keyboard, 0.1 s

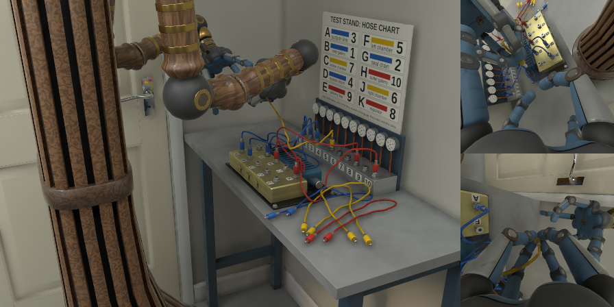R 52 409 1499, -50 56 66, 32 -59 75, 8, tips 0 -14 178, 14 0 179, 0 14 179, -14 0 178. L -3 421 1571, 44 70 -56, -79 0 -61, 17, tips 0 18 163, 139 0 163, 0 -18 162, -137 0 166. Camera 1485, -1 38 93, 100 3 0

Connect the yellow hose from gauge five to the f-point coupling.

R> x8 L> a3 r3 w4 ring -2 0 -2
